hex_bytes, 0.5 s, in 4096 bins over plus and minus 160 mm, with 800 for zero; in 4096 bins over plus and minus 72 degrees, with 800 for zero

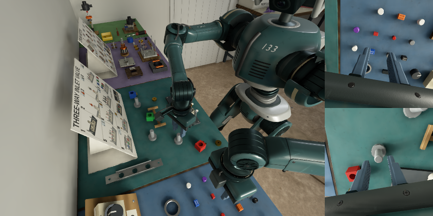R 52 541 400, 0 100 1, -63 0 78, 34. L 149 485 162, 0 100 0, 33 0 -94, 34. Base. Camera 617, -2 71 70, 100 3 0

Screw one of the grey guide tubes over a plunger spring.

7FC7F7A1880480E7FBC1A800800800800800800B18800800800
